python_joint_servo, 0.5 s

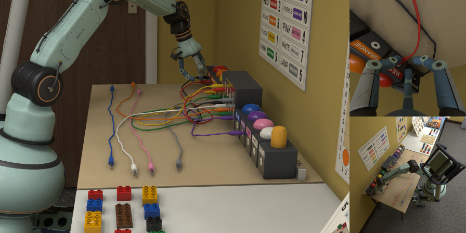R joints -23 25 77 -24 52 -53, 621 175 796, 33 -13 -94, 7 99 -11, 28, tips 0 -24 147, 18 12 146, -18 12 146. Torso joints 26. Base. Camera -372 -1710 1292, 41 86 -29, 90 -43 1
arm.servo_j([-0.394, 0.432, 1.335, -0.422, 0.916, -0.926])
arm.gripper.move(0.028)
arm.move_thumb(0.000, -0.024, 0.147)
arm.move_index(0.018, 0.012, 0.146)
arm.move_middle(-0.018, 0.012, 0.146)
torso.move(0.026)
base.move(0.000, 0.000, 0.000)

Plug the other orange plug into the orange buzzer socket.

arm.servo_j([-0.461, 0.369, 1.387, -0.378, 0.995, -1.219])
arm.gripper.move(0.030)
arm.move_thumb(0.000, -0.023, 0.147)
arm.move_index(0.019, 0.012, 0.146)
arm.move_middle(-0.020, 0.012, 0.146)
